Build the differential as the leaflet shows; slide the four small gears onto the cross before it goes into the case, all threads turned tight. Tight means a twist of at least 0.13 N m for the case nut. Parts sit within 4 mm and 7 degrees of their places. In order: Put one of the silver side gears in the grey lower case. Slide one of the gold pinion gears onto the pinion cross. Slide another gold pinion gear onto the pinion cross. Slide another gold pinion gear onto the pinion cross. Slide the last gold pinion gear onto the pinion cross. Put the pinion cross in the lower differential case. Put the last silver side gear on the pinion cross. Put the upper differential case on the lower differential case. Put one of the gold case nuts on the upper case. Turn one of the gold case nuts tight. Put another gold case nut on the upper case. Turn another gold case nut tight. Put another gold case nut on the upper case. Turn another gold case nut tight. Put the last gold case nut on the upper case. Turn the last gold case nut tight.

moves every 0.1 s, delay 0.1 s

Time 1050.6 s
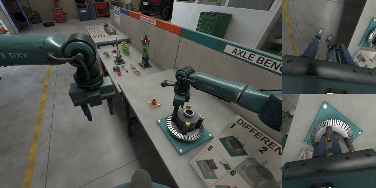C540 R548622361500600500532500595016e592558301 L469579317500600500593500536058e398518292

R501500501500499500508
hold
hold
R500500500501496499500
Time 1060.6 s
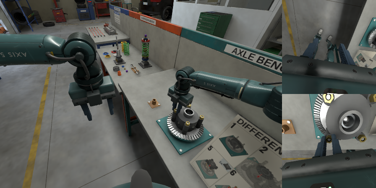C540 R548622361500600500543500409016e592552302 L469579317500600500593500536058e398518292

R499500500500557500500
R499500501500557500500
R499500501500558500500
R499500501501557501500
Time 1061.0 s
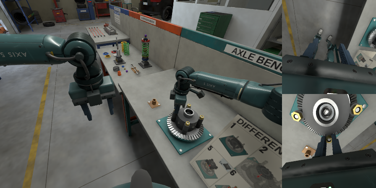C540 R548623361500600499457499410016e592553303 L469579317500600500593500536058e398518292

R499500502501557500500
R499500502501557500500
R499500502501557500500
R499500502501557500500
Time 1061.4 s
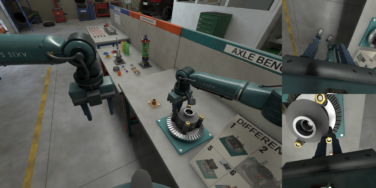C540 R548623361500600499404500473016e592555302 L469579317500600500593500536058e398518292

R500500503501558500500
R500500503501558500500
R500500503501557500500
R501500503501557500500
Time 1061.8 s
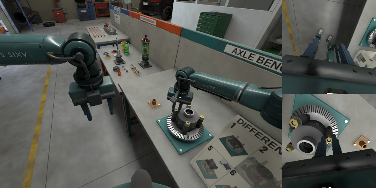C540 R548623361500600499418500557016e592556302 L469579317500600500593500536058e398518292

R501500502501557500500
R501500502501557500500e500498501
R501500502501557499500
R501500502500556499500
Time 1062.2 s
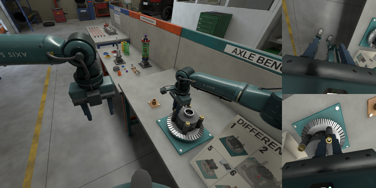C540 R548623361500600500492500600016e592556302 L469579317500600500593500536058e398518292

R501500501500543500500
R501500501500521500500
hold
hold
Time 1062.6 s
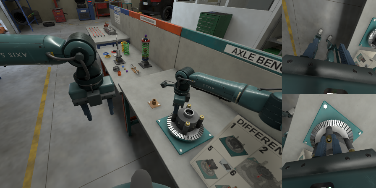C540 R548623361500600500531500595016e592557302 L469579317500600500593500536058e398518292

R501500501500500500510
R501500501500500500508
hold
hold
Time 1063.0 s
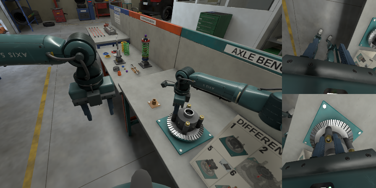C540 R548623361500600500531500595024e592557302 L469579317500600500593500536058e398518292

R500500499500496500500
R500500500500476500500
R500500500500454500500
R500500500500444500500
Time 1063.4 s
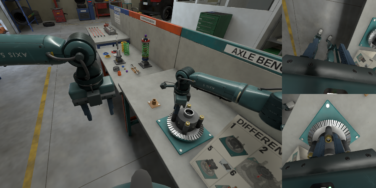C540 R548623361500600500495500600024e592557302 L469579317500600500593500536058e398518292

R500500500500443500500
R500500500500444500500
R500500500501443500500
R500500500501443500500
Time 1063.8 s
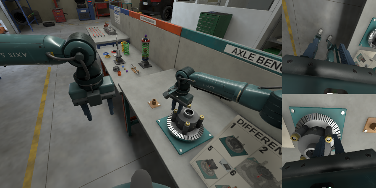C540 R548623361500600500420500561024e592556302 L469579317500600500593500536058e398518292

R500500500500443500500
R500500500500444500500
R500500500500443500500
R500500500500443499500
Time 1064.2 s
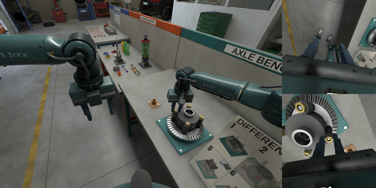C540 R548623361500600500402500478024e592555302 L469579317500600500593500536058e398518292

R500500500500443499500
R500500500500442500500
R500500500500443500500
R500500500500443500500
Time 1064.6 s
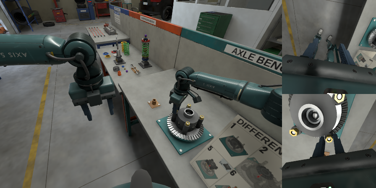C540 R548623361500600500454500411024e592554302 L469579317500600500593500536058e398518292

R500500500500443500500
R500500500500442500500
R500500500500443500500
R500500500500443500500
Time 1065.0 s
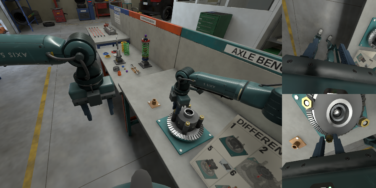C540 R548623361500600500529500404024e592553302 L469579317500600500593500536058e398518292

R501500500500444500500
R501500500500443499500
R500500500500443499500
R499500500499442500500
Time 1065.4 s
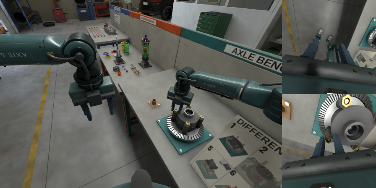C540 R548623361500600500595500470024e592553302 L469579317500600500593500536058e398518292

R500500500499447500476
R500500500500467500500
R500500500500489500500
hold
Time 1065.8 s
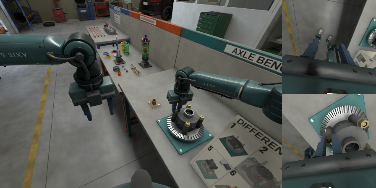C540 R548623361500600500598500521016e592552303 L469579317500600500593500536058e398518292

R501500500500504500500
R501500500500524500500
R500500500500545500500e500497500
R500500500500553500500
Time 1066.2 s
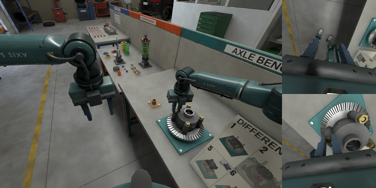C540 R548623361500600500599500486016e592552303 L469579317500600500593500536058e398518292

R500500500500555500500
R500500500500555500500
R500500500500555500500
R500500500500555500500
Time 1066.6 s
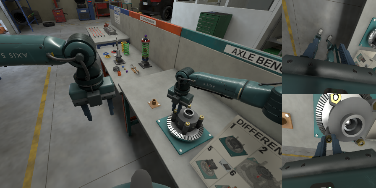C540 R548623361500600500556500417016e592553303 L469579317500600500593500536058e398518292

R499500500500555500500
R499500501500555500500
R499500501500555500500
R499500501500556500500
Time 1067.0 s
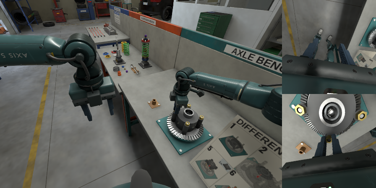C540 R548623361500600500476500403016e592554302 L469579317500600500593500536058e398518292

R499500501500556500500
R499500502500555500500
R499500502500555500500
R499500502501555500500
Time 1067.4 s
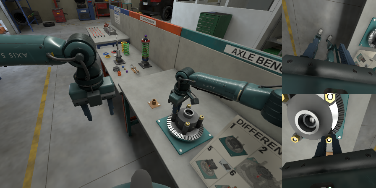C540 R548623361500600499411500454016e592555302 L469579317500600500593500536058e398518292

R500500502501555500500
R500500502501555500500
R500500502501555500500
R500500502501555500500
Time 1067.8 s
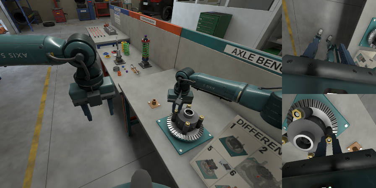C540 R548623361500600500406500535016e592556302 L469579317500600500593500536058e398518292

R500500502501553500500e500499501
R501500502501543500500
R501500502500534500500
R501500502500529500500
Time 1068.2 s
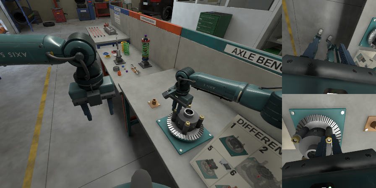C540 R548623361500600500448500585016e592556302 L469579317500600500593500536058e398518292

R501500502500527500500
R501500501501517500500
R500500501
R500500501500502500500
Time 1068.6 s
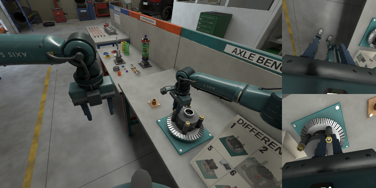C540 R548623361500600500470500595018e592556302 L469579317500600500593500536058e398518292

hold
hold
R499500501500501500510
hold
hold
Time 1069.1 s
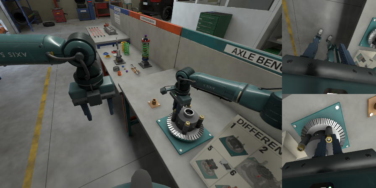C540 R548623361500600500471500596024e592556302 L469579317500600500593500536058e398518292

R500500500
hold
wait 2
R500490500
R500479499
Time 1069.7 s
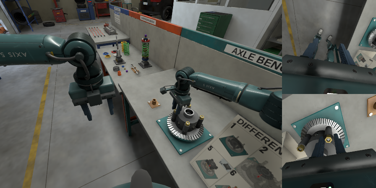C540 R548623361500600500471500596028e592556302 L469579317500600500593500536058e398518292

R499467497
R497458493500500500532
R493452485
R489451476
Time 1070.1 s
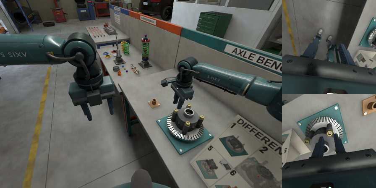C540 R547609360500600500471500596029e595550302 L469579317500600500593500536058e398518292

R488452472
R488455473
R490465479
R493478486
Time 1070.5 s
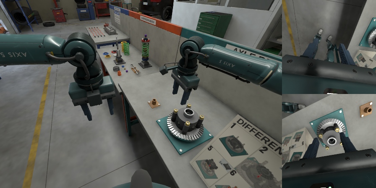C540 R542586348500600501471499596060e599540300 L469579317500600500593500536058e398518292

R497489494
hold
R500500500
hold
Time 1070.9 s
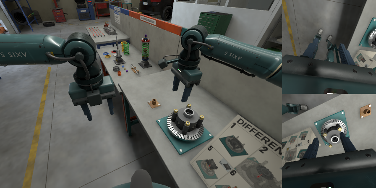C540 R540581345500600500471500596060e599539300 L469579317500600500593500536058e398518292

hold
hold
hold
hold
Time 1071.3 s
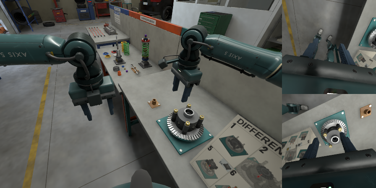C540 R540582345500600500471500596060e599539300 L469579317500600500593500536058e398518292

hold
hold
hold
hold
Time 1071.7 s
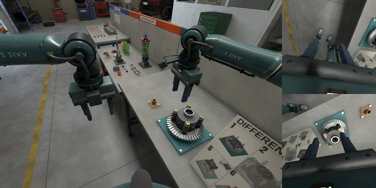C540 R540582345500600500471500596060e599539300 L469579317500600500593500536058e398518292

done
